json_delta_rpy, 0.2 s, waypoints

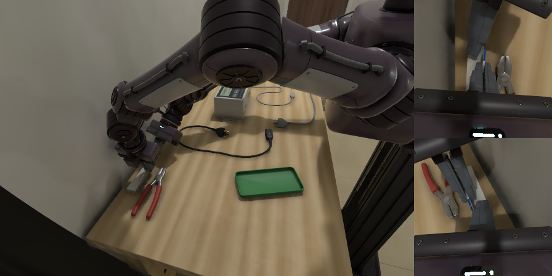R 613 275 828, 17 80 -58, 98 -21 1, 0. L 593 310 831, 9 -26 -96, -99 -10 -7, 2. Base. Camera 208 664 1312, 35 -70 -62, -91 -41 -6

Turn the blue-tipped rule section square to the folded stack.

{"right": {"position": {"x": -0.9, "y": -2.1, "z": -15.9}, "rotation": {"roll": -1.8, "pitch": 0.8, "yaw": -0.2}}, "left": {"position": {"x": 2.8, "y": 13.4, "z": 23.3}, "rotation": {"roll": -18.9, "pitch": -2.2, "yaw": 0.0}, "grip": 0.04}, "base": {"forward": 0.5, "left": 0.1, "turn_left": 0.0}}
